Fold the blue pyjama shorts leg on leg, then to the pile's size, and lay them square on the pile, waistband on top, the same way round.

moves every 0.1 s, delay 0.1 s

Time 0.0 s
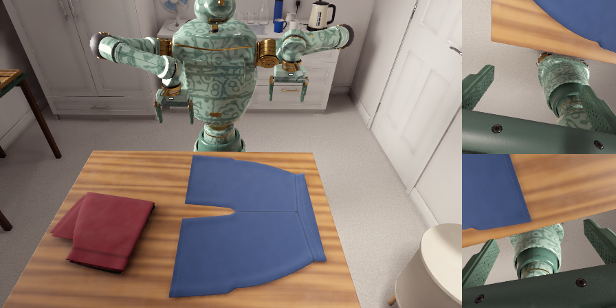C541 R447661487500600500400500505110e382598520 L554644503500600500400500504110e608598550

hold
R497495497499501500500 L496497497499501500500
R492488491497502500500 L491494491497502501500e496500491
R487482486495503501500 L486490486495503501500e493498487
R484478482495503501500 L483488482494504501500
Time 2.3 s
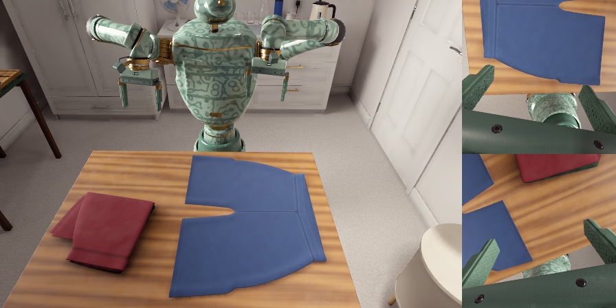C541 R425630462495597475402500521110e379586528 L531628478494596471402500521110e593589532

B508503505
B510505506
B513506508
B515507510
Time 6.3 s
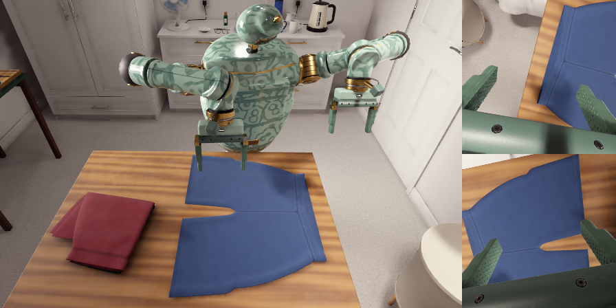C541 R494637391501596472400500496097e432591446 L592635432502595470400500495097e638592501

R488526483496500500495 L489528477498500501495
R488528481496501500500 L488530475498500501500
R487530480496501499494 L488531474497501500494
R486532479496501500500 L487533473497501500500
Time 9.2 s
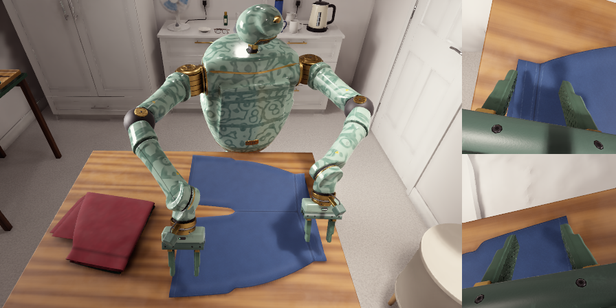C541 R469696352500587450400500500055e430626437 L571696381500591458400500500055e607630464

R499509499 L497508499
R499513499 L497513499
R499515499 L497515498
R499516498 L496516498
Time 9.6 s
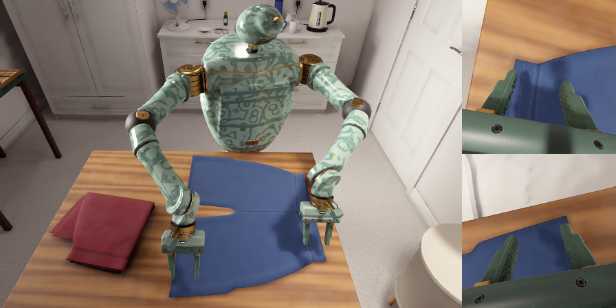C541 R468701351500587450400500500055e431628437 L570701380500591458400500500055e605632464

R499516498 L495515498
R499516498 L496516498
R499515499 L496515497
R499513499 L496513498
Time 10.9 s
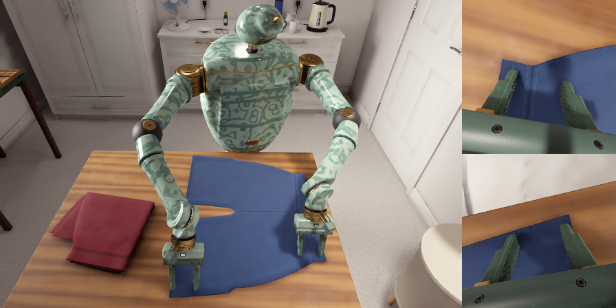C541 R468713350500587450400500500055e435636436 L567712378500591458400500500055e599640462

R501502500 L500503501500500501500
R500502500 L500503501
R500502501 L500503501
R500502501 L500503501
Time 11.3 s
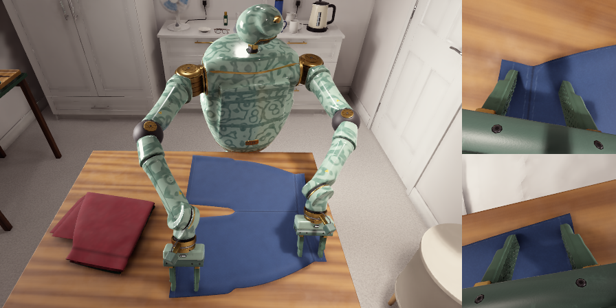C541 R468714350500587450400500500055e436637436 L567713378500591458400500500055e598641463

R500503500
R500503500 L500503501
R500503500
R500503500
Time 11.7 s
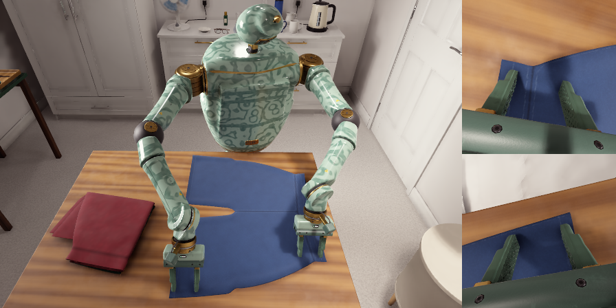C541 R468715350500586450400500500055e436638436 L567713378500591458400500500055e598641463

R500503500
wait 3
R500503500500500499494 L499503501500500500494
R501503500
R502503500501500500490 L498503501501500501490
L497503500
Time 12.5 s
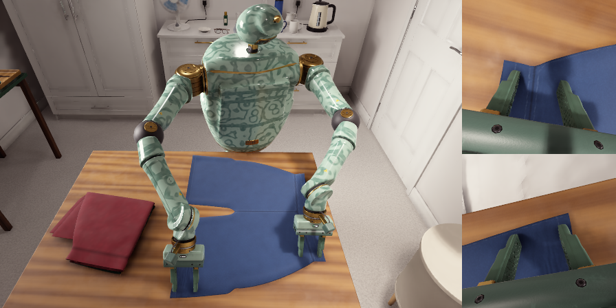C541 R468715350500586449400500500044e436638436 L567713378501590457400501500044e598641463

R502503501500500500493 L496503500501500501493
R503503501 L496503501
R503503500501500500495 L496503501500500501495
L496503501
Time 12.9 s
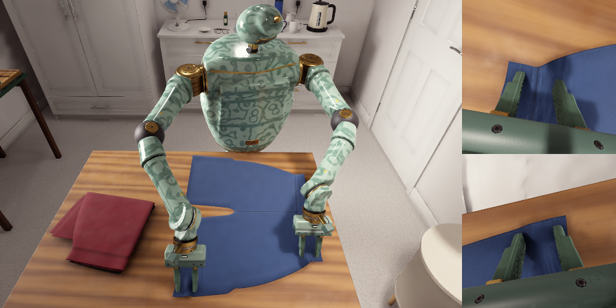C541 R469715350500586449400499500037e437638436 L566713378500591458400500500038e598641462

R502504501500500499494 L497503500501500501494
R503503501 L496503500
R503503501501500500494 L496503501500500500494
R503504500 L497503501
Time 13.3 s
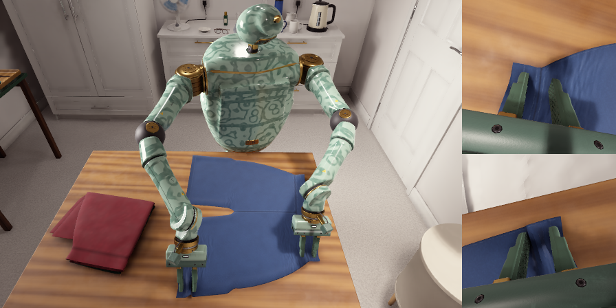C541 R470715350500586449400500500021e437638435 L565713378500591458400500500022e597641462

R502504500501500500495 L497503501500500501494
R503503501
R503503501500500500493 L497503500501500500493
R503504500 L496503500
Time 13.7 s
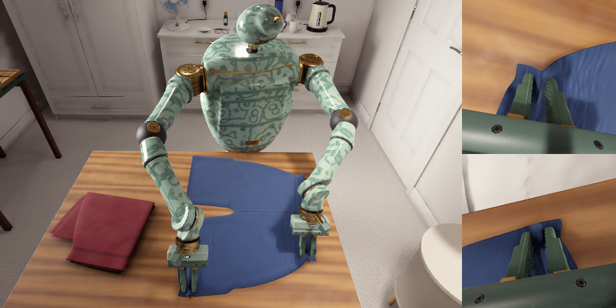C541 R471715350500587450400500500012e438638435 L564713378500590457400500500011e596641462

R503503500500500499495 L497504500501500500496
L497503500
R503504501501500500495 L497503500
R503504501501500500495 L496503500500500501500
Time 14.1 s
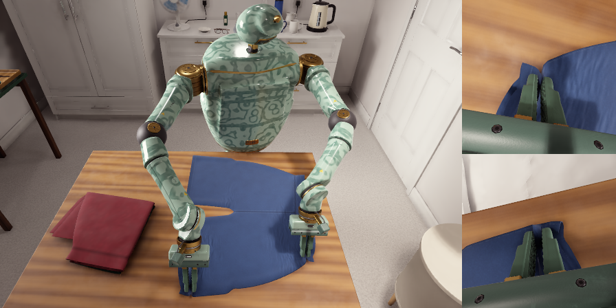C541 R472715350500586449400500500010e439638435 L563713378501591458400501500007e595642462

R503503500501500500495 L496503501
hold
L498503500
R501504501
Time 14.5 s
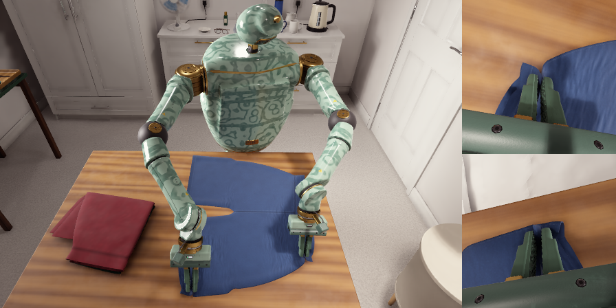C541 R472715350500586450400500500009e439638435 L562713378500591458400500500007e595642462

hold
R501503501
L499504500
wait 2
R500498501 L499500501500500500500
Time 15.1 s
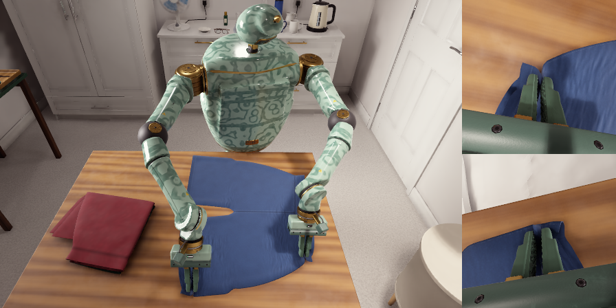C541 R473715350500586450400500500009e439638435 L562713378500591458400500500007e595642462

R500491502500499499500 L499497502
R500485503499499499500 L500493503499500500500
R500479504 L500489504498499500500
R500477506498500500500 L500487504498499500500
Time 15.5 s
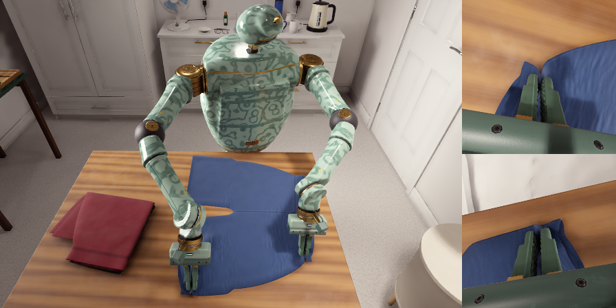C541 R473712350501586449400501499007e437636435 L562712379500590457400500500006e597640462

R500475507498499500500 L500487505498499500500
R499473508498499500500 L500486506498499500500
R500471510498499500500 L501484507497499500500
R501470512497499500500 L501484508497499500500
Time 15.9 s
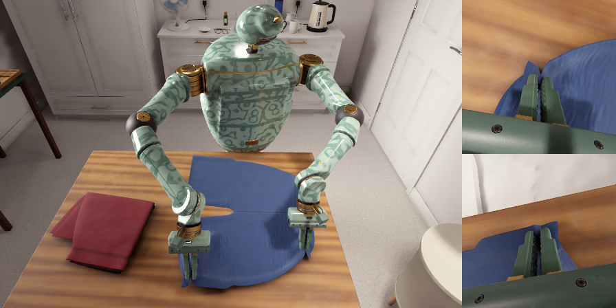C541 R473699353502584446400501498007e429627438 L562705381501589454400500498006e602635463

R500470514497499500500 L501484508497499500500
R500469515498499500500 L500484508497499500500
R500469516498499500500 L500484508498499500500
R501469517497499500500 L501483509498499500500
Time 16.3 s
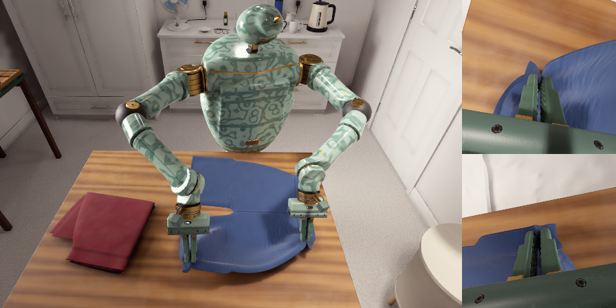C541 R473686359503582443400501496007e422620442 L562699384502586450400500496006e607631464

R501470518497499500500 L501484510497499500500e510486504
R500471520498499501500 L501484510497499500500
R500472521498499500500 L500484510497499500500
R500473522497499500500 L500485510497499500500
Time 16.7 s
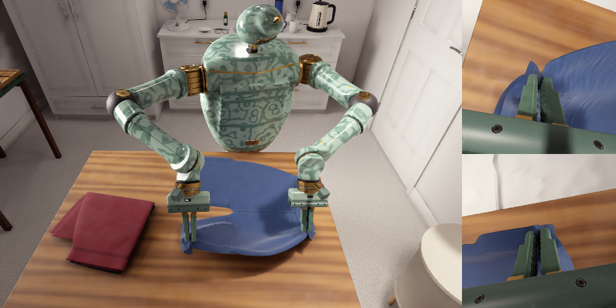C541 R473673367504580440400500494005e415614447 L562692388503584446400500495006e611625466

R501475522498499500500 L501486510497499500500
R501477522498499500500 L501487511498499500500
R501479522498499500500 L501488511498499499500
R500481522498499500500 L500488510498499499500
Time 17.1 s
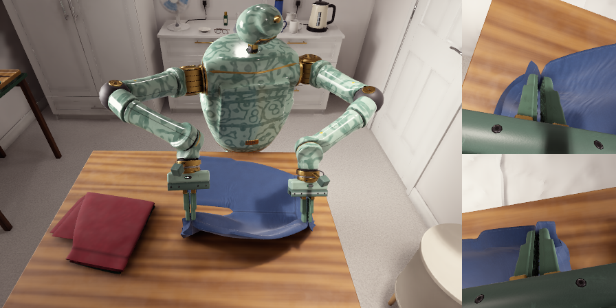C541 R473662377505577437400501493004e410610452 L563686393503582443400500493006e615621468

R500483521498499500500 L500490510498499500500
R501486519498499500500 L501491509498499500500
R501488517 L501492509498499500500
R500490515499500500500 L501494507
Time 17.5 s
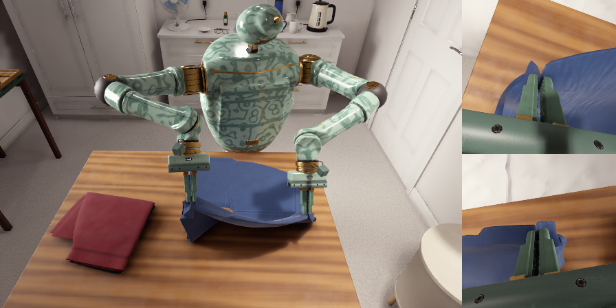C541 R474656385506575434400501491004e406608456 L562682397505580440400500492006e617619470

R500492513499500500500 L500495506499499500500
hold
R500498502
R500500501
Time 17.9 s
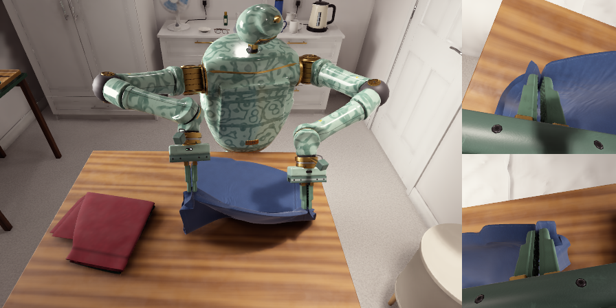C541 R474653389506574433400501491004e405608457 L562680399505579439400499491006e618618470

hold
hold
L500499501
hold
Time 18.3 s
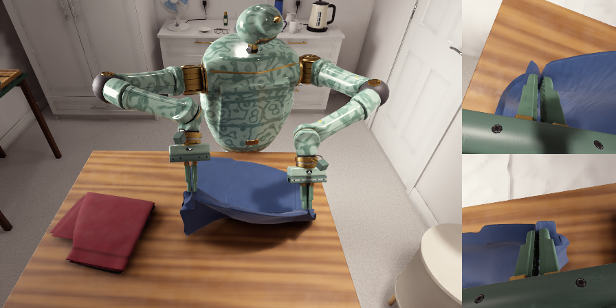C541 R474653389506574434400501491004e405608457 L562680399505579439400500491006e618618470

hold
hold
hold
hold
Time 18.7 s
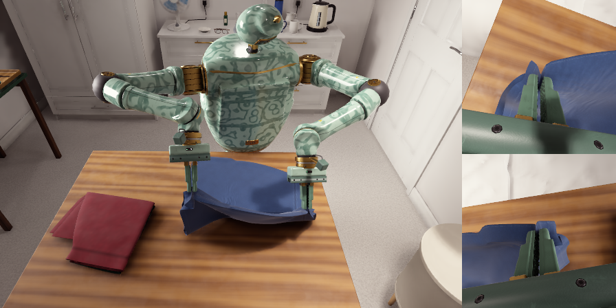C541 R474653389506575434400501491004e405608457 L562680399505579439400500491006e618618470

hold
hold
hold
hold
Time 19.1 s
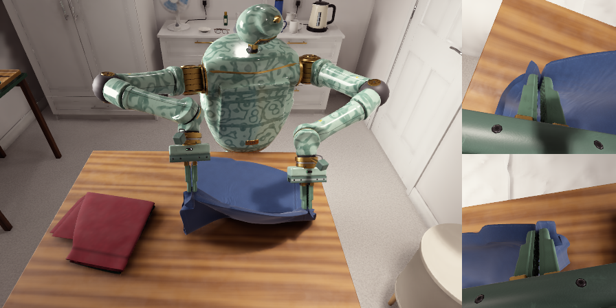C541 R474653389506575434400501491004e405608457 L562680399505579439400500491006e618618470

hold
hold
hold
hold
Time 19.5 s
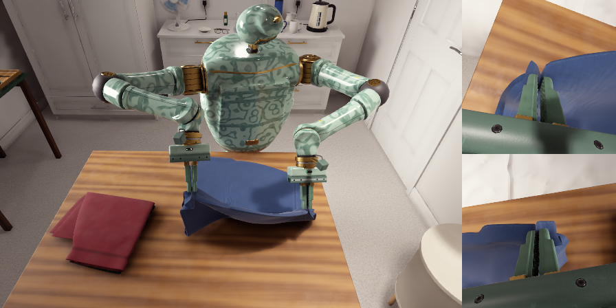C541 R474653389506575434400501491004e405608457 L562680399505579439400500491006e618618470

hold
hold
hold
hold
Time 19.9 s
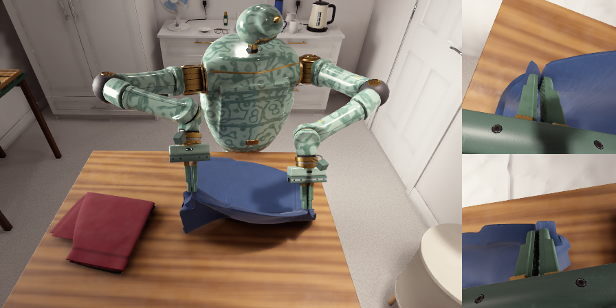C541 R474653389506575434400501491004e405608457 L562680399505579439400500491006e618618470

hold
hold
hold
hold
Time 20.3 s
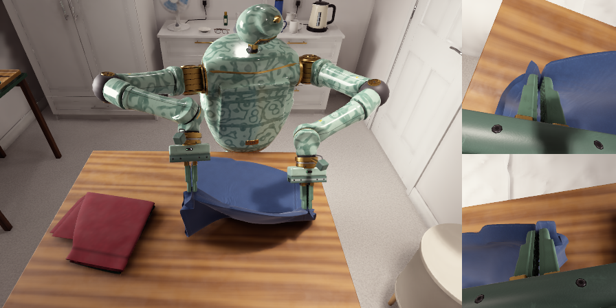C541 R474653389506575434400501491004e405608457 L562680399505579439400500491006e618618470

hold
hold
hold
hold
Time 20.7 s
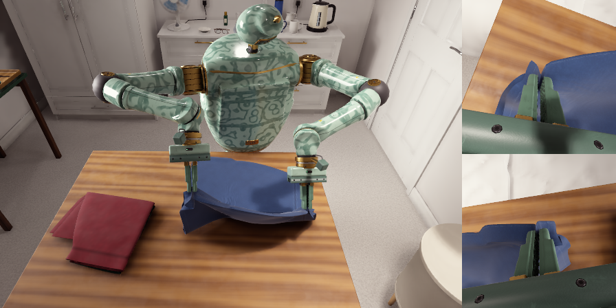C541 R474653389506575434400501491004e405608457 L562680399505579439400500491006e618618470

hold
hold
hold
hold
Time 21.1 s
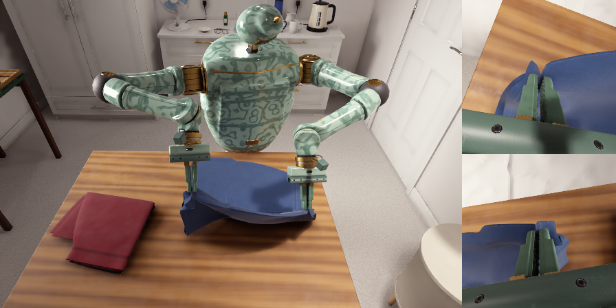C541 R474653389506575434400501491004e405608457 L562680399505579439400500491006e618618470

hold
B498502498
B492506495
B484513490
B476519484
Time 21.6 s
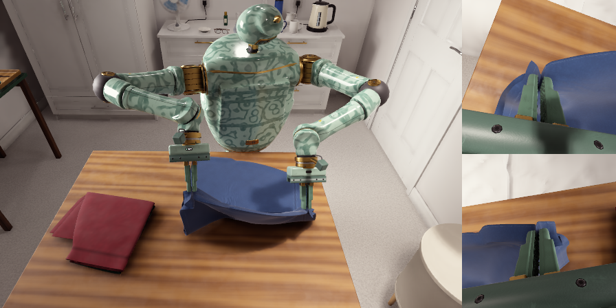C541 R473654392506575434400501492004e405608463 L562681400505579439400500492006e619618472

B469525479
B464530476
B460534473
B457536470
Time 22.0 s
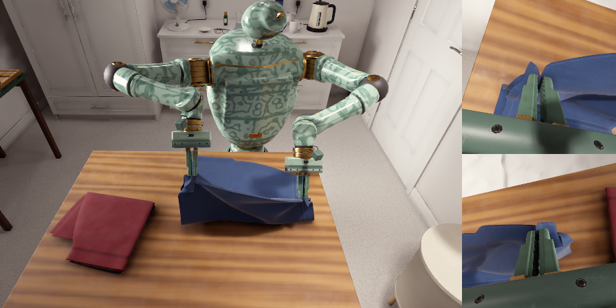C541 R471653411501575433400501499004e409608488 L561680414501579439400500498006e622618482

B455538469
B455537469
B456536470
B460534473
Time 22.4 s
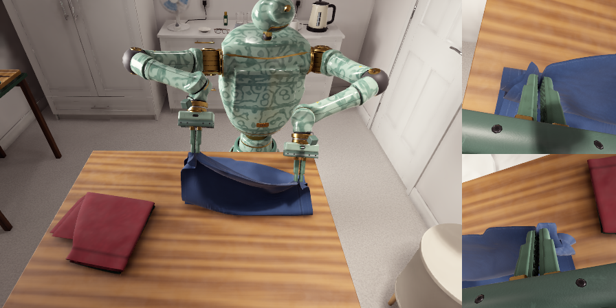C541 R471653435496574433400501507004e414608513 L560680430496579439400500507006e626618492

B464530476
B469525479
B476520483
B483514488
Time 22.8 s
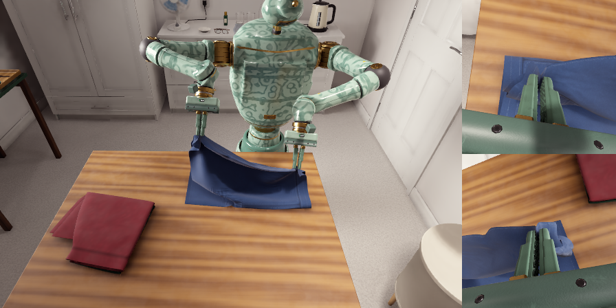C541 R473653457491574434401501514004e421608539 L561680446491579439401499514006e631618502

B491507494
R499500499
hold
hold
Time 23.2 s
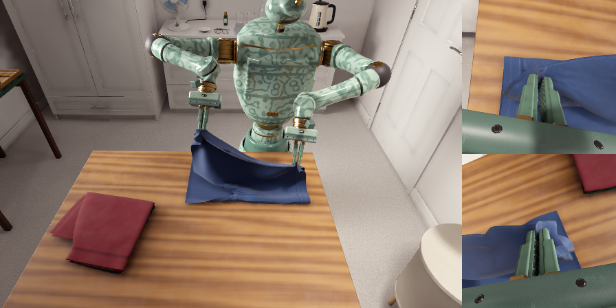C541 R473653463489574434401501517004e424608547 L562680450489579440401500516006e633618505

hold
hold
hold
hold
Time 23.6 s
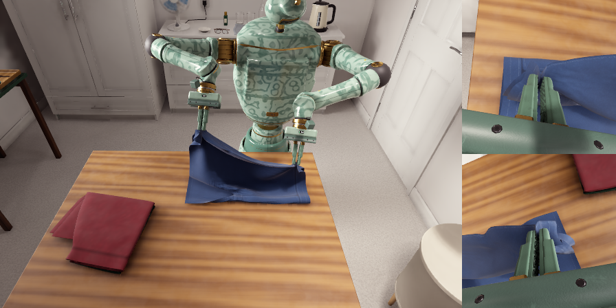C541 R473653463489575434401501517004e424608546 L561680450490579440401500516006e633618505

hold
hold
hold
hold
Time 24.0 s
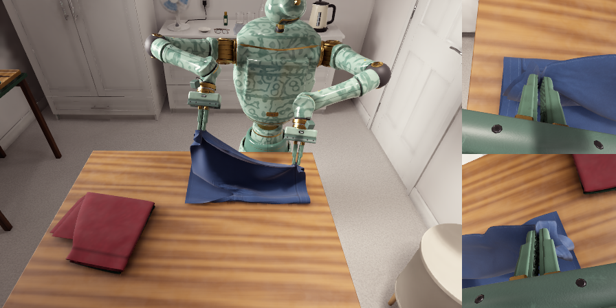C541 R473653463489575434401501517004e424608546 L561680450490579440401500516006e633618505

hold
hold
hold
hold
